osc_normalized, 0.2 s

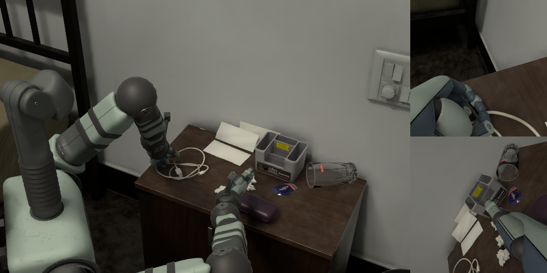R 506 185 142, -15 99 7, 87 16 -47, 25, tips 46 87 63, 22 121 81, 4 129 86, -15 122 82. L 425 410 24, 77 18 -62, 60 -55 58, 0, tips 15 -31 91, 17 -42 92, 5 -37 57, -8 -35 50. Camera 101 -938 1171, 24 76 -61, 95 -30 0

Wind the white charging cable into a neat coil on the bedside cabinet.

[0.000, 0.000, 0.000, 0.000, 0.000, 0.000, 0.39, 0.000, 0.000, 0.000, 0.000, 0.000, 0.000, 0.000, 0.000, 0.000, 0.000, 0.000, 0.000, -0.038, -0.014, -0.028, 0.079, 0.174, -0.097, 1.00, 0.000, 0.000, 0.000, 0.000, 0.000, 0.000, 0.000, 0.000, 0.000, 0.000, 0.000, 0.000]
